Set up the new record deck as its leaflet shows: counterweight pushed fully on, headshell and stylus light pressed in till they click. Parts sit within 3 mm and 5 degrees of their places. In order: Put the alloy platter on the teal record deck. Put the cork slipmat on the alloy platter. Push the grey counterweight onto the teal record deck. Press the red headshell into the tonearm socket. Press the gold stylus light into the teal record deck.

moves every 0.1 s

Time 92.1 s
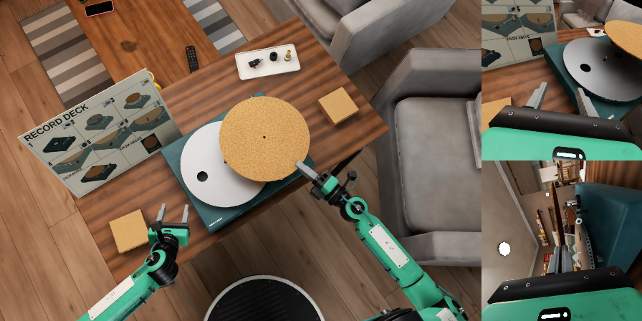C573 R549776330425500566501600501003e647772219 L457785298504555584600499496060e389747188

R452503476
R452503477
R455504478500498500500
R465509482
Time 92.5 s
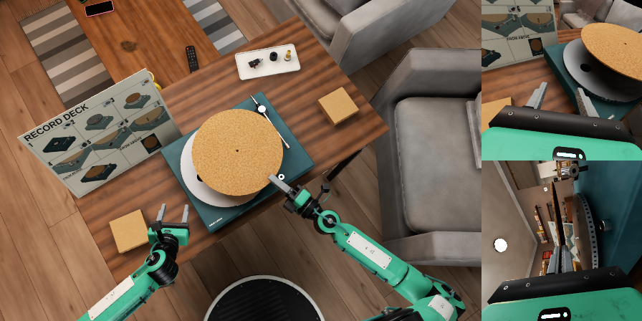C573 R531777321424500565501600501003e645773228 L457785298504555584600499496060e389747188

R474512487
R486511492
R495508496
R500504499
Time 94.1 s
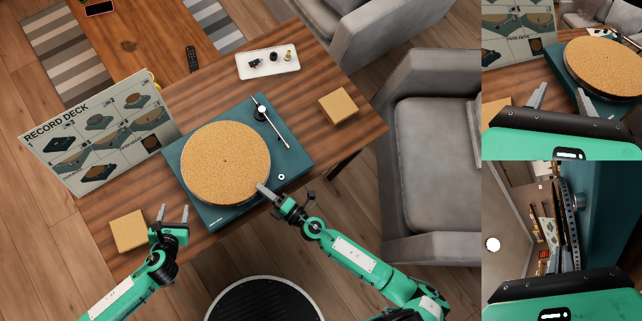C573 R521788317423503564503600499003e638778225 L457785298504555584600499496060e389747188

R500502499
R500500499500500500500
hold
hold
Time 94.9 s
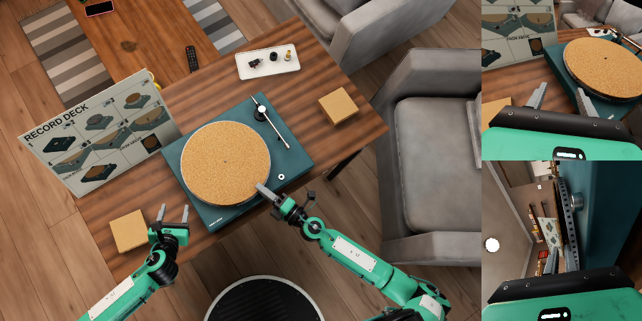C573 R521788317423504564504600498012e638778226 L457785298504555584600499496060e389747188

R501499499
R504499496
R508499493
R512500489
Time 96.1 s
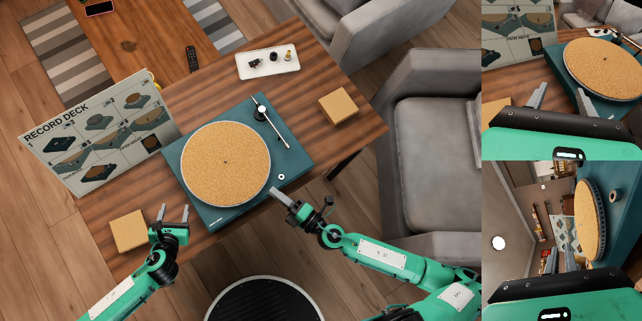C573 R530768309423503564503600499012e658760236 L457785298504555584600499496060e389748188

Re501497505
hold
hold
R500497499e499499500 L500497499
R500491499e499493500 L500491499e501493500
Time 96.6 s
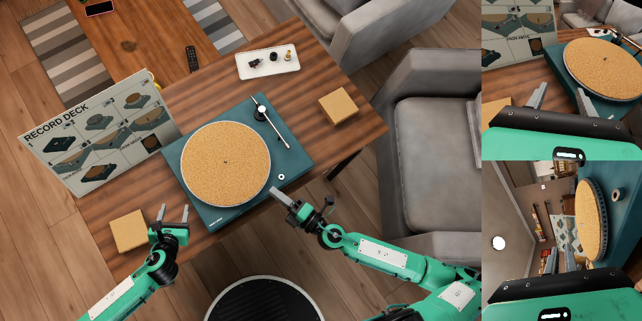C573 R530768309423503564503600499012e658758237 L457784298504555584600499496060e389747188

R500483499e499485501 L500483499e501486500
R500477499e500479503 L501478499e500480501
R500474499e501476505 L501474499e499477502
R500475499e501476505 L500474499e499477501
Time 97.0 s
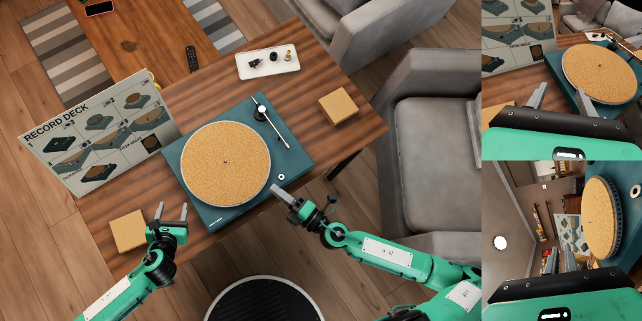C573 R530760309423503564503600499012e658750238 L457777298504555584600499496060e389739188

R500478499e500478502 L499478499e500479500
R500483499e498483497 L500484499e501481500
R500490499e497490495 L500490499e502487500
R501497499e498497497
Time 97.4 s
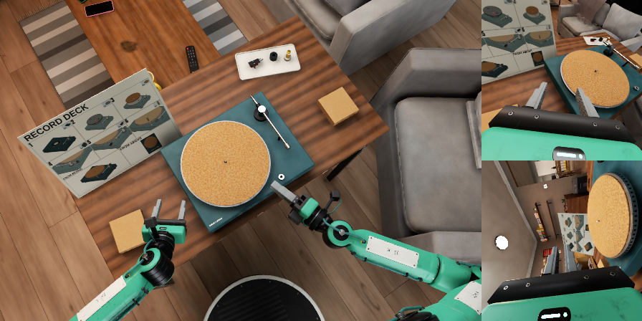C573 R530751309423503564503600499012e658742237 L457768298504555584600500496060e390731188

Re500501500
hold
hold
hold
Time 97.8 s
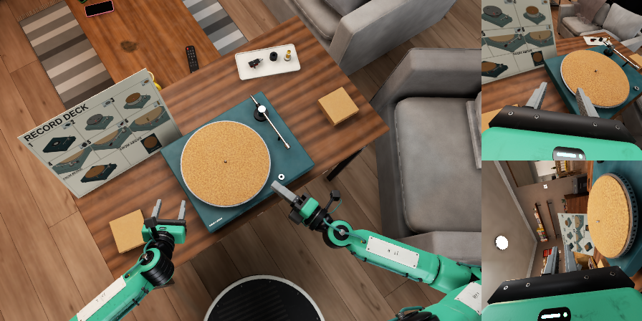C573 R530752309423503564503600499012e658742237 L457768299504555584600499496060e390731188

B501497502
B503491505
B507483510
R502500501 B510475514
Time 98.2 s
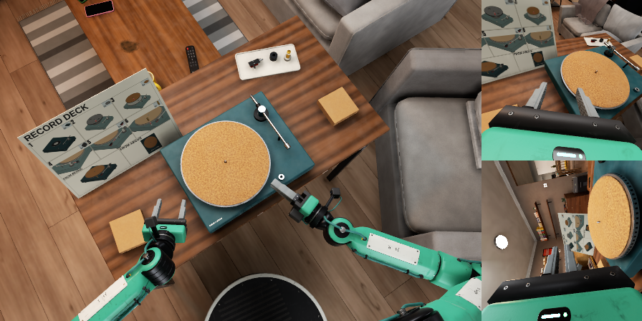C573 R530751310422503563503600499012e660742242 L457768299503554584600499497060e392731188

B513467518
B516460523
L502499499 B519454527
B521449530
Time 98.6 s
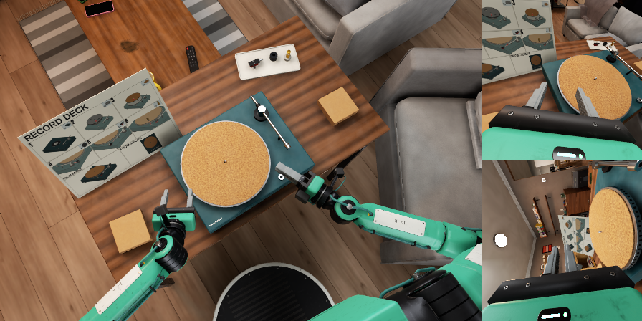C573 R534751324418503557503600499012e668742264 L462768307497554584600499504060e405731192

B523445532
B525440534
B526438536
B526438537
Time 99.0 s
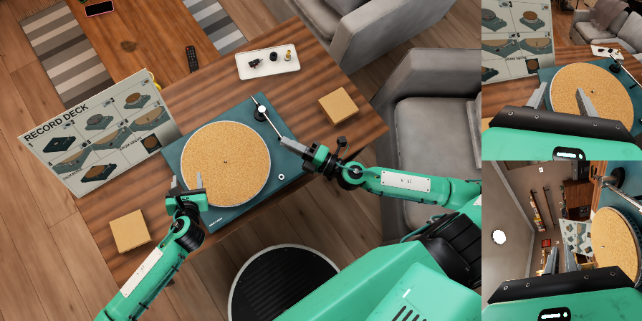C573 R537751341413503549503600499012e677742298 L467768318489554583599499513060e423731198

B526437536
B526437536
B526439536
B525441534
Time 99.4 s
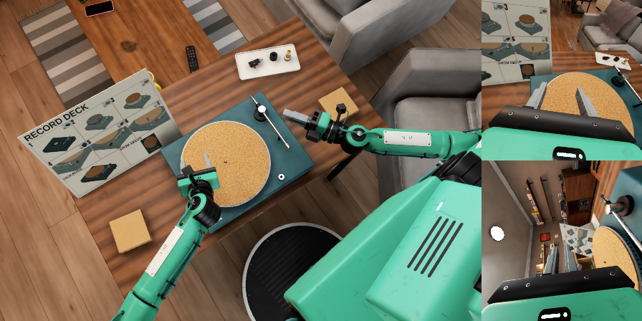C573 R539751365408503538503600500012e683742335 L472768333479555581597499526060e441731207

B523446531
B520451529
B518457525
B515462522
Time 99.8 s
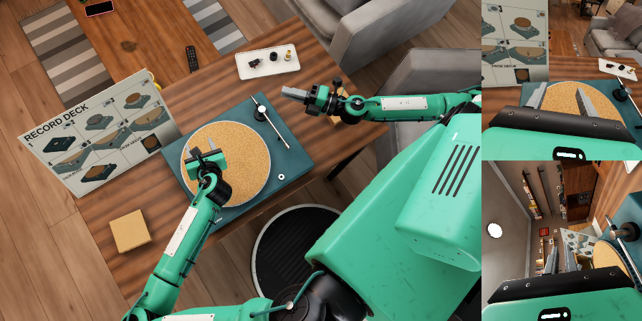C573 R539752381405503530503600500012e684742365 L475768344472555579594500533060e455731216

B512470518
B509477513
B506485508
hold
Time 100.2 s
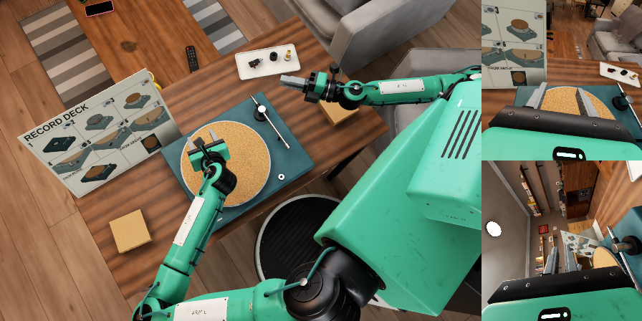C573 R538752390403503526503600500012e684742379 L476768350469555578593500538060e461731221

hold
hold
hold
hold
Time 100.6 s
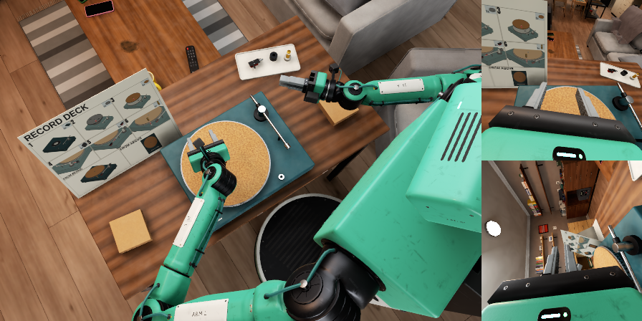C573 R538751390403503525503600500012e684742380 L476768350468554578592499538060e461731221

R500502504502499499538
R499504507504498497500
R496509513507496495500
R494513520510494493500
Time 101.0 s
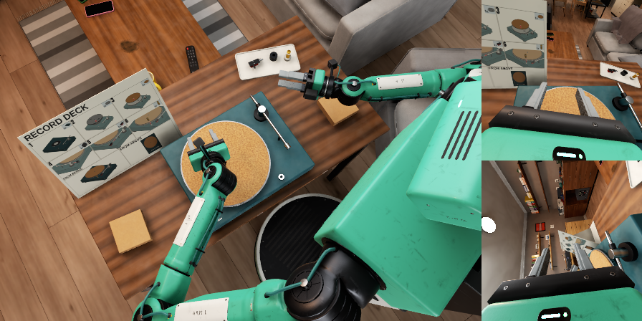C573 R537754394403506522508599507050e683740384 L476768350468555578592499538060e461731221

R494516524512492491500
R495518526513492490500
R495518526513492490500
R496518525513492490500
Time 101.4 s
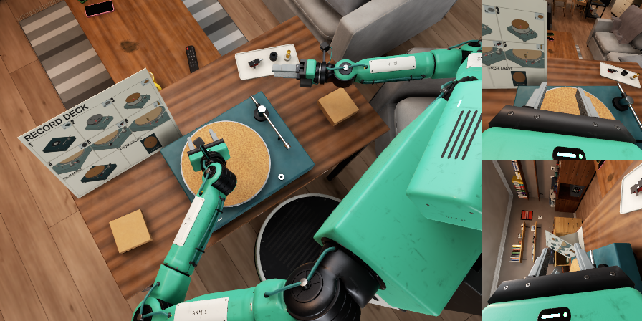C573 R533762406402516513519594527050e678732395 L476768350468555578592499538060e461731221

R498518524514492490500
R499518524514492489500
R500518523513492489500
R501519524513492490500
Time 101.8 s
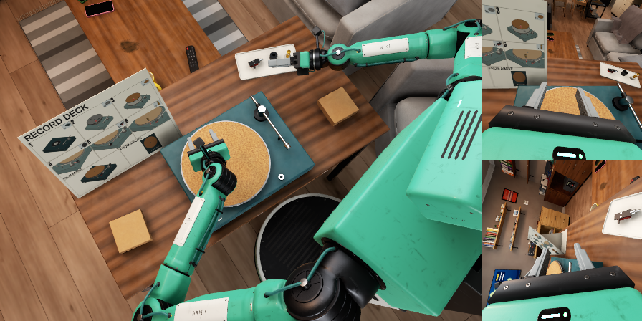C573 R532770417405529506528582549050e672723406 L476768350468555578592499538060e461731221

R502519523514492490500
R503518521514492490500
R504518521514492489500
R505519520513492489500
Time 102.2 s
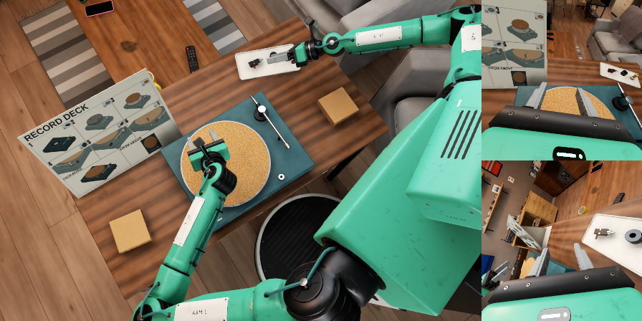C573 R533779427410543502532565569050e666716412 L476768350468555578592499538060e461731221

R506518521513492490500
R506518519513492490500
R508518518514492490500
R509518518514492490500
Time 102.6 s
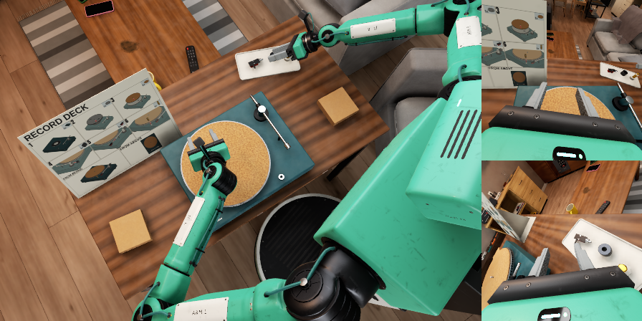C573 R535786435416554501532547582050e661712416 L476768350468555578592499538060e461731221

R510518517514492489500
R511518517514492489500
R512518516514493490500
R513518514513493490500
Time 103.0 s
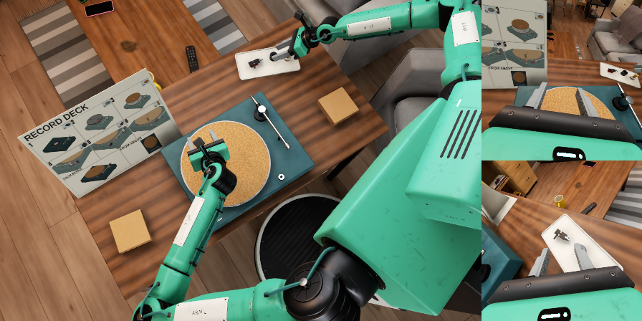C573 R540796444426568506525520595050e657709419 L476768350468555578592499538060e461731221

R513515513512493491500
R512514512511493492500
R509510508508495494500
R506505504505497496500
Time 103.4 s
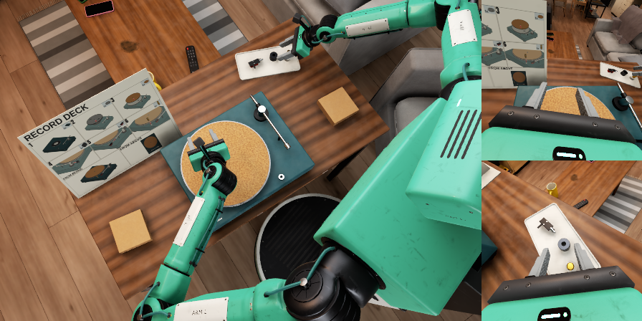C573 R545802450434574510517502599050e655709420 L476768350468555578592499538060e461731221

R503501501
R501500499501500499500
R500499499
hold
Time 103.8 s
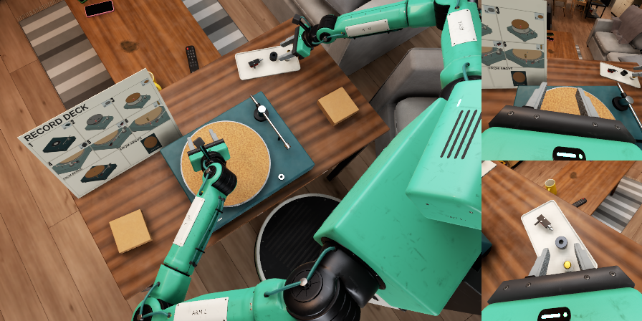C573 R546803450435576511516499599050e654709420 L476768350468555578592499538060e461731221

hold
hold
R500498498
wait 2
R500499498
hold
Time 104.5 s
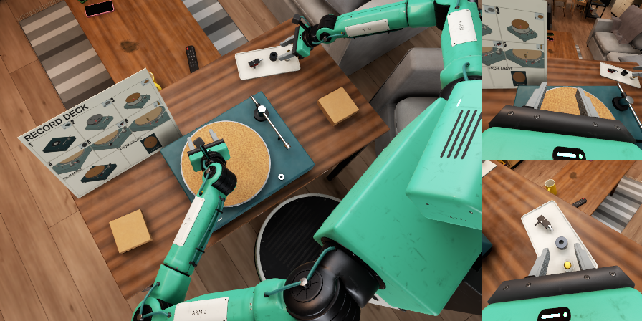C573 R546803450435576511516499599050e654709420 L476768350468555578592499538060e461731221

hold
R496503499
R491508500
R486514501
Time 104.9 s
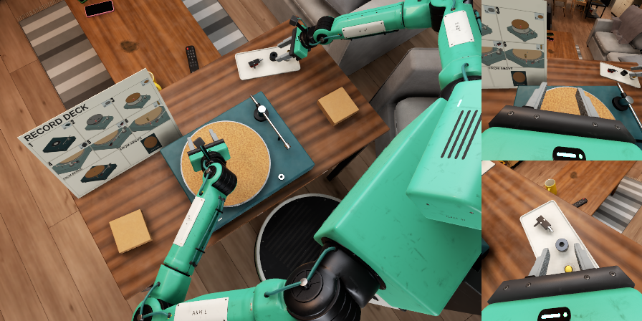C573 R544805450435576511516499599050e652711420 L476768350468555578592499538060e461731221

R485517502e477513501
R487515501
R490509501
R495504500
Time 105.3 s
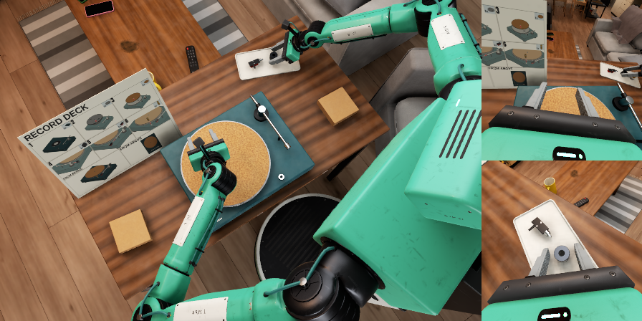C573 R537812452435576511516499599050e644715420 L476768350468555578592499538060e461731221

R499500499500501500500
hold
hold
R500499499500500500460
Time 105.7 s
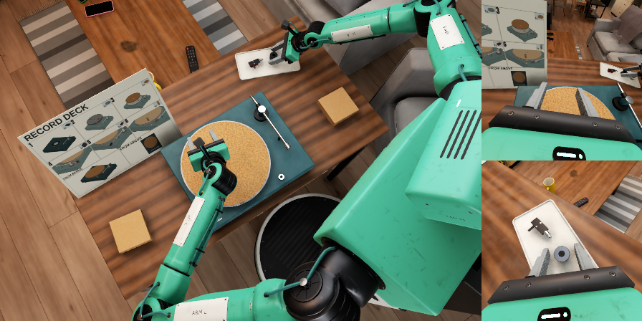C573 R537812452436576511517500599050e644716420 L476768350468555578592499538060e461731221

R500499499500500500460
R501499498500500500460
R501498498500500500490
R500498499500500500490
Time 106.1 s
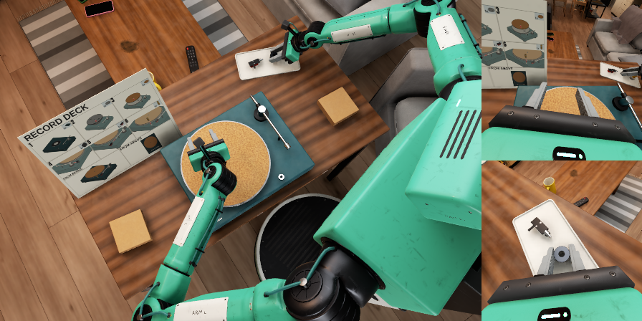C573 R537812451436576511517500599029e644716420 L476768350468555578592499538060e461731221

R500498499500500500490
hold
hold
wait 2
R500494499
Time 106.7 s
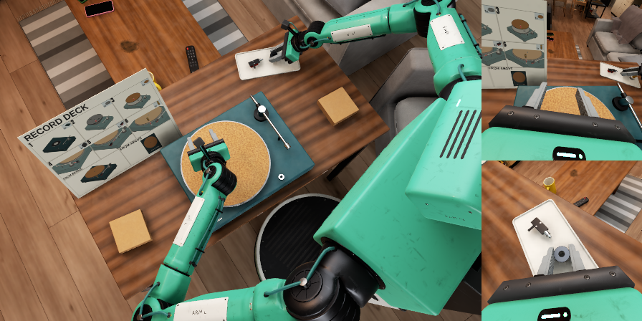C573 R537812452436576511517500599029e644716420 L476768350468555578592499538060e461731221

R500489499
R500481497499500499500
R500476495497501497500
R498479491494502493500
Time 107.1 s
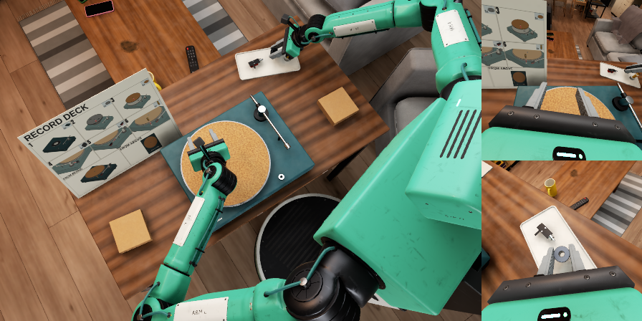C573 R537804450438578509518503598029e646711421 L476768350468555578592499538060e461731221

R497485488491502491500
R495490486488503489500
R495495485487503488500
R495495484487503487500
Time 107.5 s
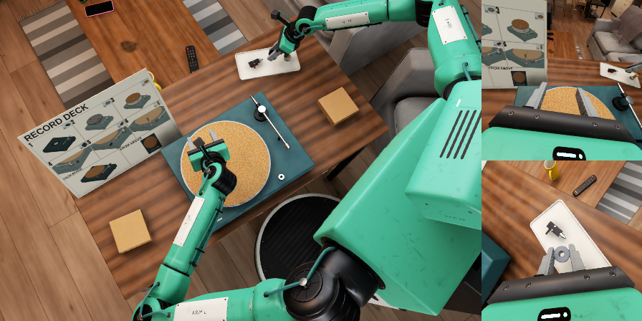C573 R535801445453588496524517596029e641709423 L476768350468555578592499538060e461731221

R495494483487504487500
R495494482487504487500
R494493482487504487500
R493493482487503487500
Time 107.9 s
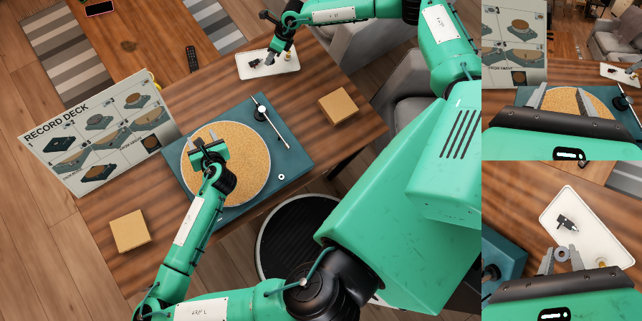C573 R533799438469593482533528590029e632708424 L476768350468555578592499538060e461731221

R492492481487503487500
R492492480487504488500
R492491480487504488500
R491490479487503487500
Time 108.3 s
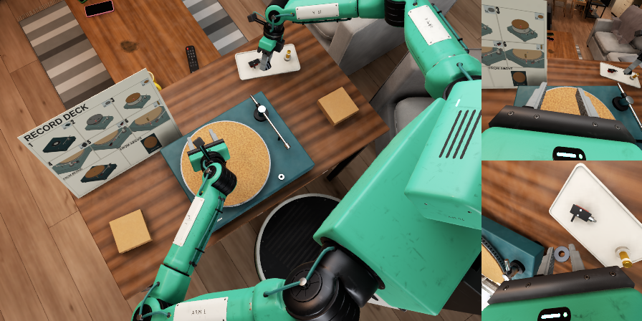C573 R529796429487592462546539580029e620709424 L476768350468555578592499538060e461731221

R490489478487503487500
R489489478487504487500
R488488477487504487500
R487487476487503488500
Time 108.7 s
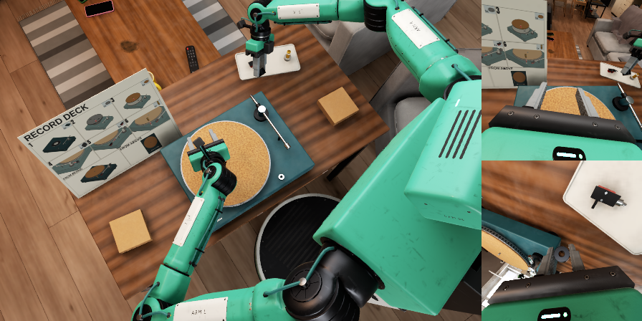C573 R525792420501585447557543570029e606710421 L476768350468555578592499538060e461731221

R486486475487503488500
R485485473487504487500
R484485473487504487500
R484487473488503488500
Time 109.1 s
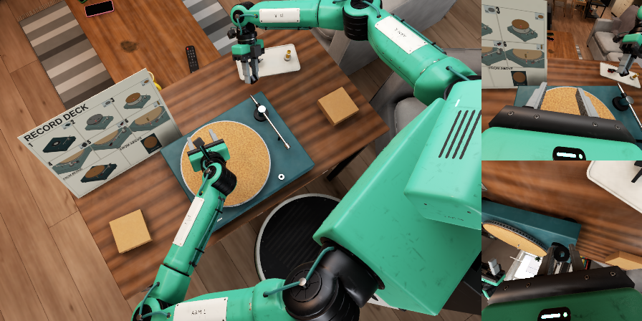C573 R517785407514569429571543556029e592713415 L476768350468555578592499538060e461731221

R486492475490503490500
R490501481492502493500 L501499499
R495509488495501496500
R499510494
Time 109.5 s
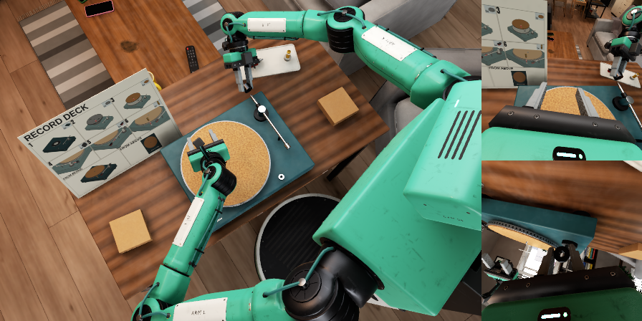C573 R512787400518560422576541549029e582717408 L476768350468555578592499538060e461731221

R501508498
hold
R502500499
hold
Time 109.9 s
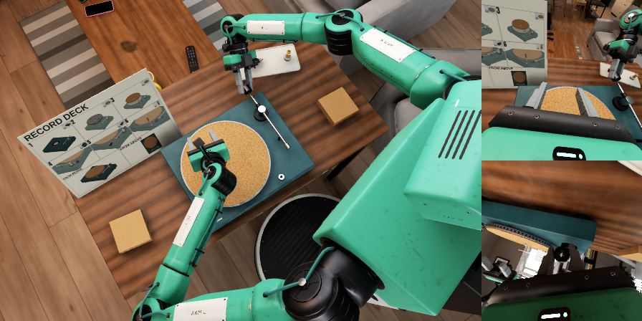C573 R513789400518560422576541550029e580718407 L476768350468555578592499538060e461731221

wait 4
R502499500
hold
hold
hold
R502499498
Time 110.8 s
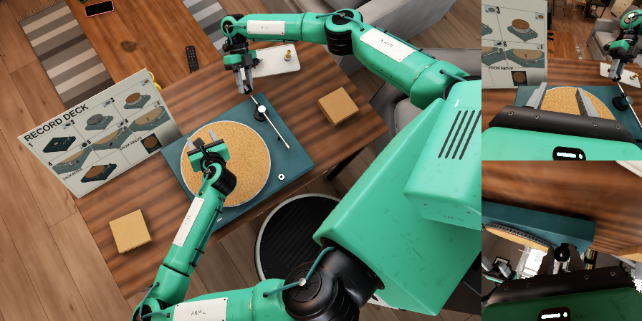C573 R513789400518560422576541550029e581718407 L476768350468555578592499538060e461731221

R503501497
R504502496
R504501496499500500500
R503499496
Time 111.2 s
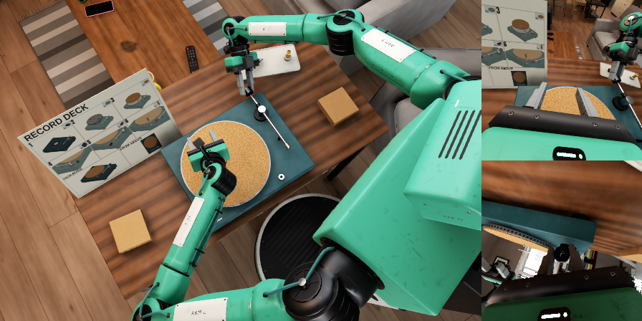C573 R514790399518559422576542549029e582719407 L476768350468555578592499538060e461731221

R503498496
R503498496
R503499496
R503499497
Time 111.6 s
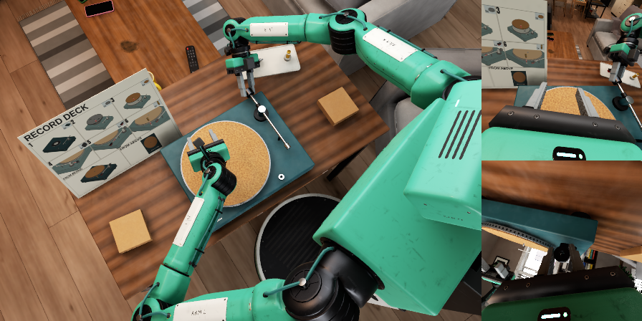C573 R515790398518559422576542549029e583719408 L476768350468555578592499538060e461731221

R503499496
R503498495
R504498495e500497501
R505499496
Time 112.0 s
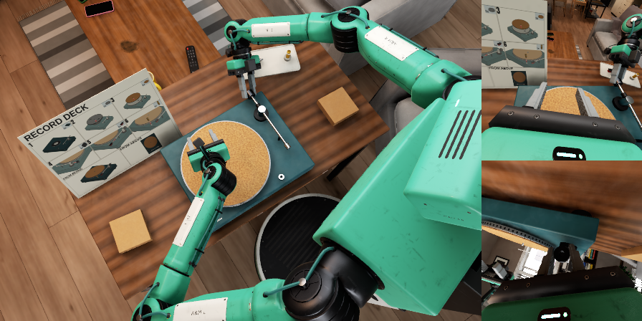C573 R515790396518559422576542549029e585718410 L476768350468555578592499538060e461731221

R504499495
R504499494
R504498495
R505498495
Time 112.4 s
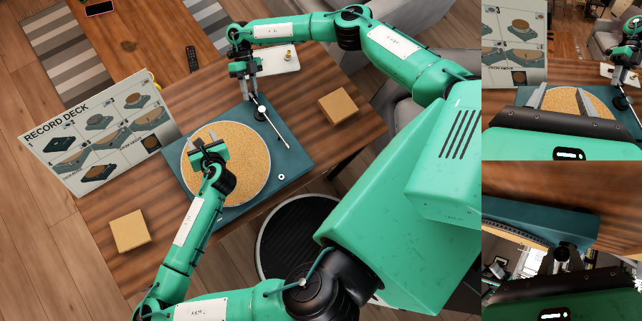C573 R517790394518559422576542549029e588718411 L476768350468555578592499538060e461731221

R504499495
R504499495
R504498494
R504498494
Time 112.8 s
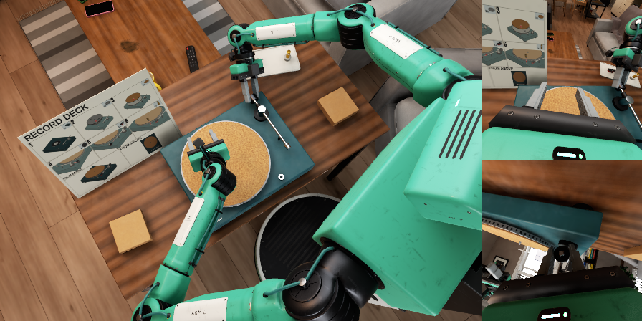C573 R518790392518559422576542549029e590718412 L476768350468555578592499538060e461731221

R504499495
R505499495
R504499495
R504499495
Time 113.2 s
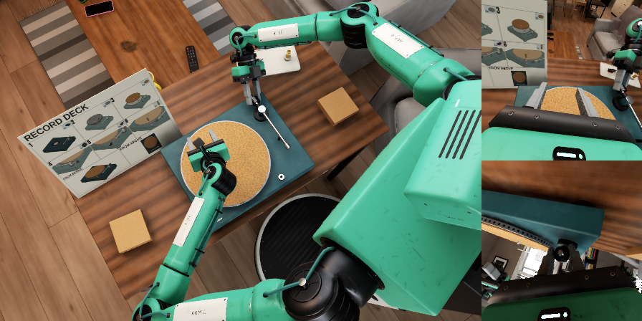C573 R520790390518559422576542549029e592718413 L476768350468555578592499538060e461731221

R504498495
R504498496
hold
R502499499
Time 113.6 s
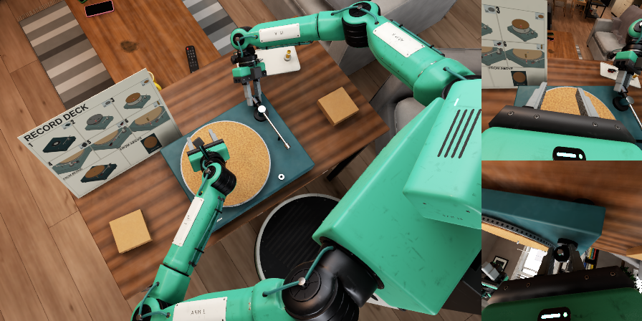C573 R520790389518560422576542549029e594718413 L475768350468555578592499538060e461731221

R501499499
hold
hold
R501499499500500500517
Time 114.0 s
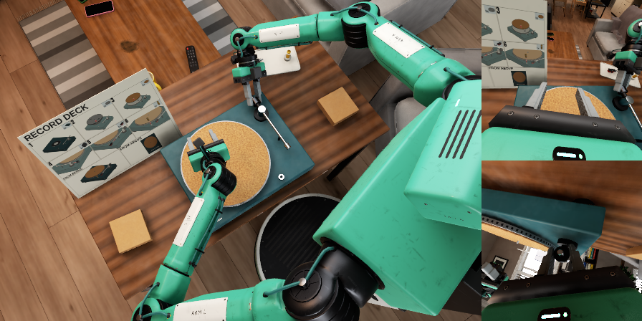C573 R520790389518559422576542549031e593718413 L476768350468555578592499538060e461731221

hold
hold
hold
hold
hold
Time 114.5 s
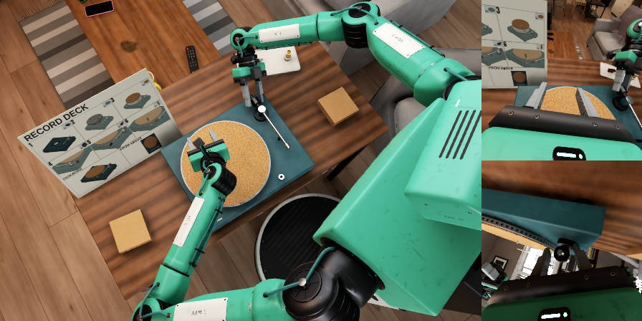C573 R520790389518559422576542549046e593718413 L476768350468555578592499538060e461731221

R500495505
R499490512
R498486522501499501500
R498484530502498504500
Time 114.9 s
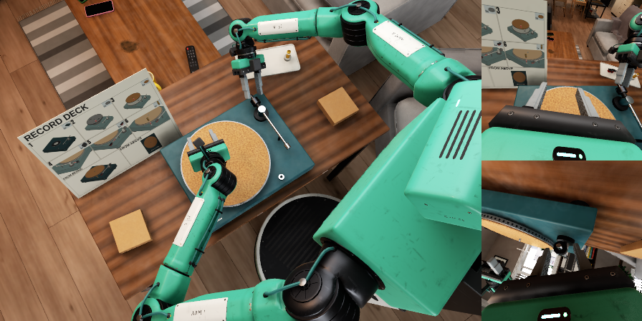C573 R519786397518560422575542550046e592716414 L476768350468555578592499538060e461731221

R501489534505496507500
R506496534507494510500
R508501531507492513500
R508505527508491514500
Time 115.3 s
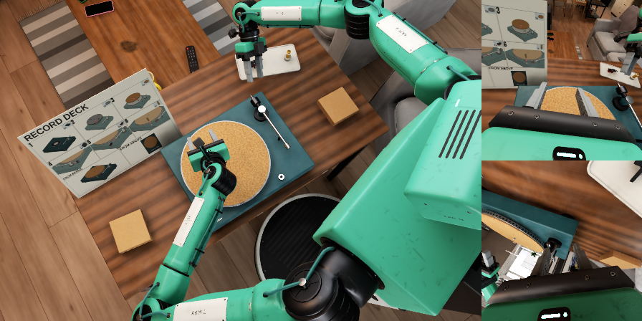C573 R521785411514570430562549562046e593712416 L476768350468555578592499538060e461731221

R508507524509491514500
R507507522509491515500
R506507520508491515500
R506506519508491514500
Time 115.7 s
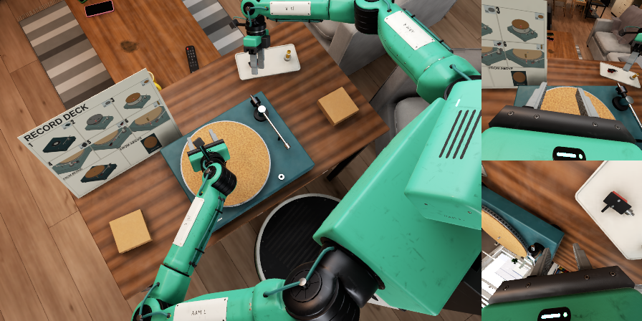C573 R523788420508580440543551574046e599710419 L476768350468555578592499538060e461731221

R506507517508492514500
R505507516509492515500
R505507516509491515500
R504506515508491514500
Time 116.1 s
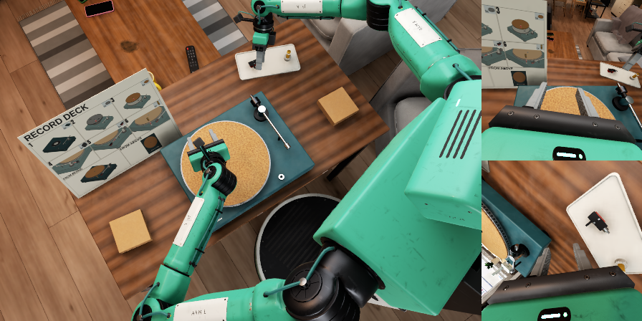C573 R525792429495588452519548586046e608710421 L476768350468555578592499538060e461731221

R504507514508491514500
R504507514508492515500
R504506513508492515500
R504506513509491514500
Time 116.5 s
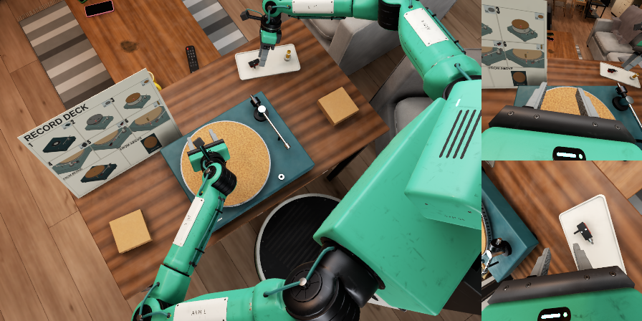C573 R527795436481590462496538592046e616711422 L476768350468555578592499538060e461731221

R503506513509491514500
R503506512508492515500
R503506511508492515500
R503506511508491514500
